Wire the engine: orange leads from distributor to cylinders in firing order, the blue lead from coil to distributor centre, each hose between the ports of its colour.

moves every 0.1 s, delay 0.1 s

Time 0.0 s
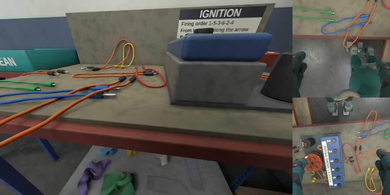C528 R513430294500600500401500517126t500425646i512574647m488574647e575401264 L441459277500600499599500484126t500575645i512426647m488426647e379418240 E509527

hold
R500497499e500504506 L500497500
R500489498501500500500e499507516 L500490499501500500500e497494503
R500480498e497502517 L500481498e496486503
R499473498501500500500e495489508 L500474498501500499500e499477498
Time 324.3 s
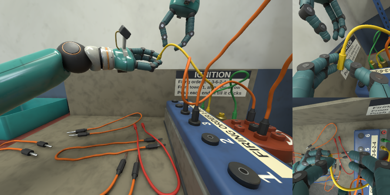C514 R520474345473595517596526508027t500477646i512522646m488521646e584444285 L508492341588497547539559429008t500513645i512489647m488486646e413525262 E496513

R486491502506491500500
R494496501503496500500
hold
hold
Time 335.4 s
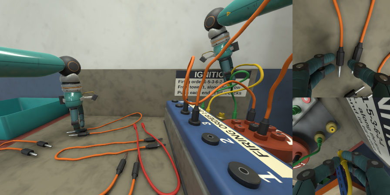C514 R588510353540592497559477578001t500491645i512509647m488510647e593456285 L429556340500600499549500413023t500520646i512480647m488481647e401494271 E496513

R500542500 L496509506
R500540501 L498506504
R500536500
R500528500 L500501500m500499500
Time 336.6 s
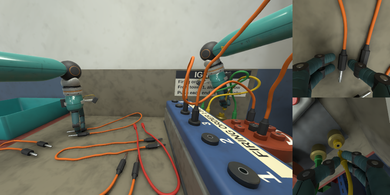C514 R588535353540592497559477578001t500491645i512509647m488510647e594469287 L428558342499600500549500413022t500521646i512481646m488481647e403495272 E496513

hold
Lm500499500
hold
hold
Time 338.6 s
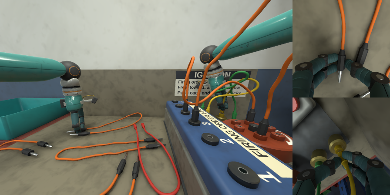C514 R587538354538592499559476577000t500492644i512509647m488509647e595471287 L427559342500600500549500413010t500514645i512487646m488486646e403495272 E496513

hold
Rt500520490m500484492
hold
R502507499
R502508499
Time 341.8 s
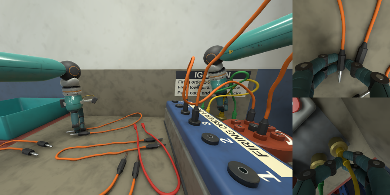C514 R587540353536593508559471575000t500495643i512511647m488507646e600470285 L427558341500600500549500413010t500514645i512487646m488486646e403495272 E496513

R502497499
hold
hold
R501498498
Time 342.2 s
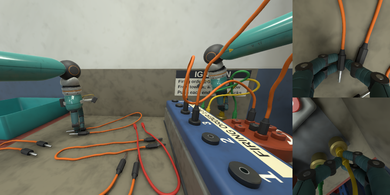C514 R587539353536593506559472576000t500494643i512511647m488507646e600470284 L427558341499600500549500413010t500514645i512487646m488486646e402495272 E496513

Rt500521488
hold
hold
L500503498
L501504498
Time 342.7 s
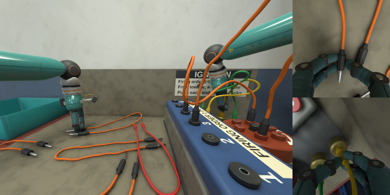C514 R587540353536593507559472576000t500494643i512511647m488507646e600470284 L427558341499600500549500413010t500514645i512487646m488486646e403495272 E496513

L500504498
hold
L500503498
hold
R500500499500500500500
hold
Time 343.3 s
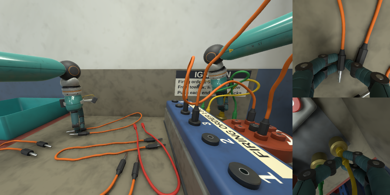C514 R587540353536593507559472576000t500494643i512511647m488507646e600470284 L427558341500600500549500413010t500514645i512487646m488486646e402495271 E496513

R500499499
hold
R500500500500500500500
hold
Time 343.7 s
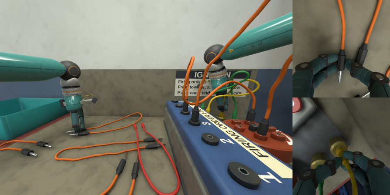C514 R587540353535593507559472576000t500494643i512511647m488507646e600470284 L427559341500600500549500413010t500514645i512487646m488486646e402495272 E496513

hold
hold
Rt500519489i500480491m500485492 L500500499
Rt500509496i500491497m500493497 L500495499
Rt500499500i500501500m500501500 L500484499
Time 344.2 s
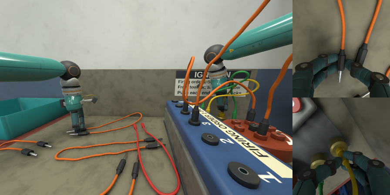C514 R587540353535593507559472576000t500494643i512511647m488507646e600470284 L427558341500600500549500413010t500514645i512487646m488486646e402495272 E496513

R500498500t500498500i500502500m500502500 L500472500
R500492500499500499500t500497500i500503500m500502500 L504461500
R500483501t500496500i500503500m500503500 L509452499
R498472505t500489500i500508499m500511499 L516447497501501498500
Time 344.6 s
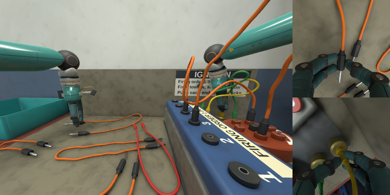C514 R587539353536593506559472576003t500492644i512514648m488509647e600469284 L428547341500600500549500413010t500514645i512487647m488486646e401490272 E496513

R497468508t500486501i500509499m500513500 L523447495503503494500
R496461511t500489501i500507499m500510500 L534456493508507485500e487489493
R495454510500501500500i500503500 L543466491513512476500
R485451504502503503500 L547477490517514471500
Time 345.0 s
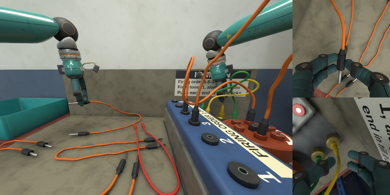C514 R586525356536593506559472576025t500479645i512521647m488520647e597464285 L439526340511599506544501410010t500514645i512487647m488486646e399483272 E496513

R473454496504505506500 L548484490521514470500
R460464490506509510500 L548489490523513470500
R451474486507511513500 L547491490524513470500
R445481484507512515500 L547494491526511470500
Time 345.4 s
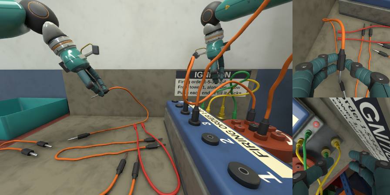C514 R575506355528596509567474569027t500477645i512522647m488522647e594455285 L461517336552581527528514405010t500514645i512487647m488486646e390493263 E496513

R444484483507513516500 L547494491527509471500
R444487483506513516500 L547494491528508472500
R444488483506513517500 L546494492529506473500
R444489482505513517500e497496500 L541495494526503476500
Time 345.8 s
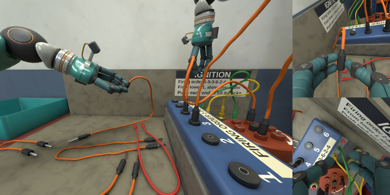C514 R550498348508598516583484553027t500477645i512522647m488522647e595453284 L482514333582539541525541412010t500514645i512487647m488486646e391516253 E496513

R444490482504513518500e495496501 L534495495522501480500
R443490483503513518500 L524497496516500486500
R445492483502512517500 L515499498510500491500
R451492485501510516500 L507500499505500496500
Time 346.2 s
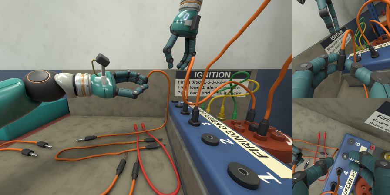C514 R525494341487596524594504535027t500477645i512522647m488522647e592452285 L497512331589500545537559428010t500514645i512487647m488486646e405536246 E496513

R460493488501509514500 L503500500
R472495491501507510500 L501500500500500500500
R483497494500504506500
R492498498
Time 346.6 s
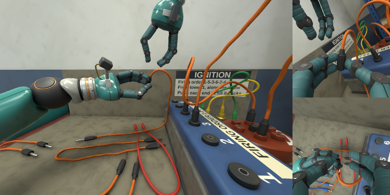C514 R507491336472592528595522523027t500477645i512522647m488522647e589452286 L499511331589495545539561431010t500514645i512487647m488486646e409539245 E496513

hold
R500500500
hold
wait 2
L500499500
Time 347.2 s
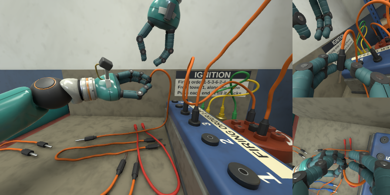C514 R505490335470591528595524521027t500477645i512522647m488522647e588452287 L499511331589495545539560430010t500514645i512487647m488486646e409539245 E496513

L500498501
Lt500488495i500511495
hold
hold
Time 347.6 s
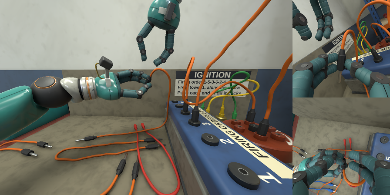C514 R505490335470591528595524521027t500477645i512522647m488522647e588452286 L499511331589495545539561430010t500514645i512487646m488486646e409538245 E496513

R500506496
R499513492
R499520488
R499523486500501500500
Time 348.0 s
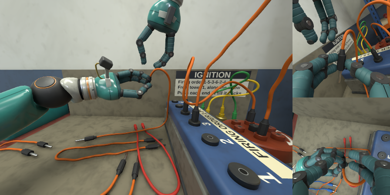C514 R505494333470591528595524521027t500477645i512522647m488522647e589453286 L499511331589495545539560430010t500514645i512487646m488486646e409538245 E496513

R499524487
R498521491
R497517497
R497512501
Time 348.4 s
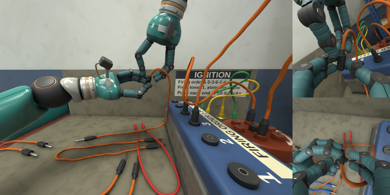C514 R504504328471591529595524521027t500477645i512522647m488522647e591457287 L499511331589495545539560430010t500514645i512487646m488486646e409538245 E496513

R498506502
hold
hold
hold
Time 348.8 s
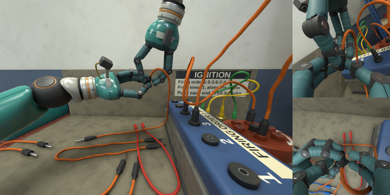C514 R503506329471591529595524521027t500477645i512522647m488522647e591459287 L499511331589495545539561430010t500514645i512487646m488486646e409538245 E496513

hold
R500500499t500501501i500497500m500497500
R500499498t500504501i500494500m500495500
Rm500495500
Rt500505500i500494500m500495500
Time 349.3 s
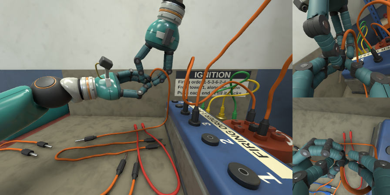C514 R503506328471591529595524521024t500478646i512520647m488520647e591459287 L499511331589495545539560430010t500514645i512487646m488486646e409538245 E496513

Rt500506500i500494500m500495500
Rt500506500i500494500m500495500
Rt500506500i500494500m500494500
Rt500506499i500494499m500493499
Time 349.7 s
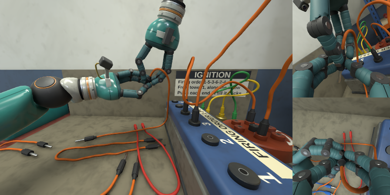C514 R503506328471591529595524521013t500484646i512513647m488516647e591459287 L499511331589495545539560430010t500514645i512487646m488486646e409538245 E496513

Rt500501499i500497499m500492499
Ri500499499m500491498
hold
Rm500490498
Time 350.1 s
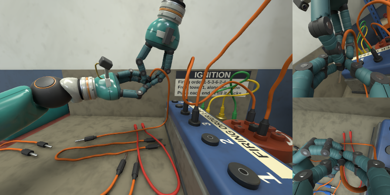C514 R504505328471591529595524521011t500484646i512511647m488514648e591459287 L499511331589495545539561430010t500514645i512487646m488486646e409538245 E496513

hold
hold
R499500500503494496500m500489498e497493500
R498500500505489493500
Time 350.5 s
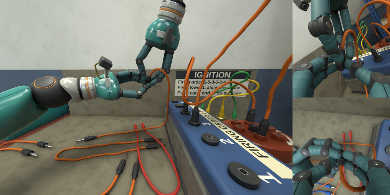C514 R504505328471591529595523521011t500484646i512510646m488513649e590457287 L499511331589495545539561430010t500514645i512487646m488485646e408538245 E496513

R498499500503491494500t500502499m500489497
Rt500506498i500497499m500490496
Rt500515494i500490496m500484492
Rt500524488i500483492m500477488
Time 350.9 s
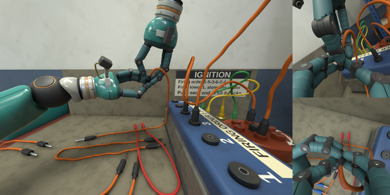C514 R504505328475592529594515532009t500484646i512510646m488511649e589456287 L499511331589495545539561431010t500513645i512487646m488485646e408538245 E496513

Rt500526486i500481490m500474486
Ri500481491
Lt500489496m500513495
Rt500522488
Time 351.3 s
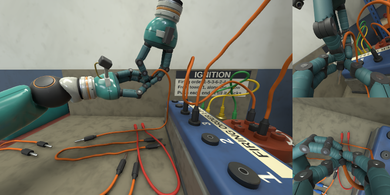C514 R504505329475592529594515532004t500488644i512510646m488510649e589456287 L499511331589495545539561430010t500513645i512487646m488485647e408538245 E496513

Lt500491496i500510496m500512495
Lt500496498i500504498m500505498
Lt500501500i500499500m500499500
Lt500502500i500498500m500498500
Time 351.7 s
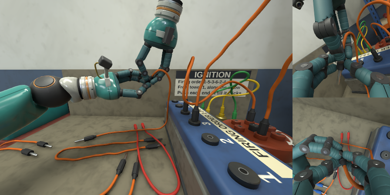C514 R504505329476592529594515532004t500489644i512510646m488509649e589456287 L499511331589495545538561430010t500513644i512487646m488485647e408538245 E496513

Lt500504501i500497500m500498500
Lt500505501i500497500m500497500
Lt500508502i500495500m500495500
R498500499500500501500 Lt500510502i500495500m500497500
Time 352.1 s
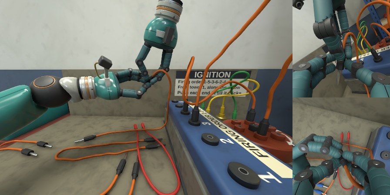C514 R504505329475592530594515532003t500490644i512510646m488509648e589456287 L498511331589495545539561430014t500514644i512483647m488482647e408538245 E496513

Lt500511502
Lt500511502i500498500
Lt500510502
L496501497t500510503
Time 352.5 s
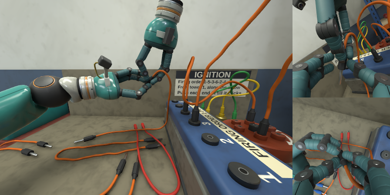C514 R504505328475592529594515531002t500490644i512510646m488509648e589456287 L498510331589495545539560430023t500519644i512479647m488479647e408538245 E496513

L488502492
Rm500477488 L481502490t500501501
Rt500520489m500478488 L479502490t500496499
Rt500514493i500486494m500483491 L485501493t500494499
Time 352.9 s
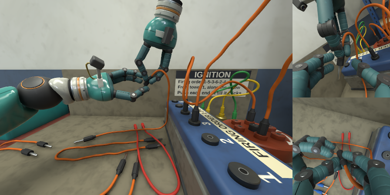C514 R503505328475592529594516532002t500490644i512510646m488507648e589456287 L494511328589495545539560430032t500528647i512479647m488479647e405539242 E496513

Rt500514494m500483492 L494500497
hold
hold
hold
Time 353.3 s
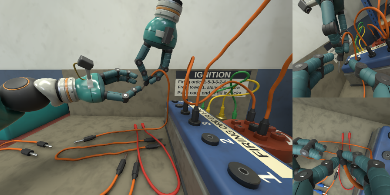C514 R503505328474592530594516532003t500489644i512510646m488507648e589456287 L490511326589495545539560430026t500523646i512479647m488479647e403539239 E496513

R505495504497502498500 L494500497500500502500
R512488509492505495500 L488500493498500506500e479487498
R519479515487510492500 L484500489495501515500e463468505
R527474519483514489500 L483500487492503524500e457450513
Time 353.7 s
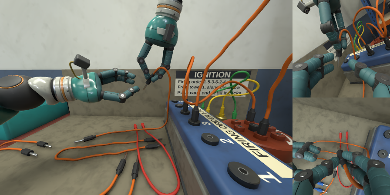C514 R506503330478594525595514528003t500489644i512510646m488507648e587455288 L487511325589499545536561430026t500522646i512479647m488479647e399537238 E496513

R539470517482521489500 L481500486489504531500
R549470512484528491500 L481500485487504535500
R557476503489534494500 L481501485486505537500
R561480495495538497500t500515493 L481500486486506537500
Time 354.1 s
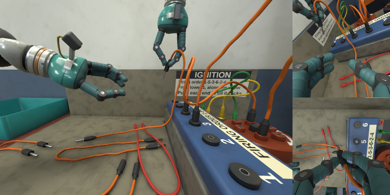C514 R522491336497600504600504495003t500489644i512510646m488507648e581448287 L480512319583542538507559419026t500522646i512479647m488479647e384513246 E496513

R561485486499539499500t500516492i500486494m500483491 L481499487485507536500
R559489478500538499500t500519490i500484492m500481490 L482499486485508535500
R555494469499535499500t500521489i500482492m500479489 L483499487486508531500
R550497464499532500500t500522488i500481491m500478488 L486499490488507526500
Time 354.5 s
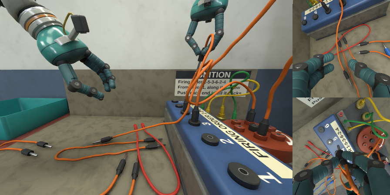C514 R548484331500600501581501442002t500489644i512509646m488507647e599444279 L471512312552584516473534410026t500522646i512479647m488479647e386490260 E496513

R541499464500528500500 L490500493491505519500
R533499467500523500500 L494500495494503512500
R523500476499516500500 L497500498496502506500
R514500485499509500500
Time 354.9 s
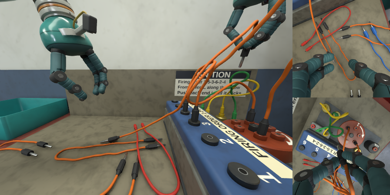C514 R567483316500600501550501414002t500489644i512509646m488506647e617444264 L466512308526597500460511409026t500522646i512479647m488479647e393481268 E496513

R506500493499504500500t500519490i500483492m500481490 L500501500
Rt500515493i500487494m500485492
hold
hold
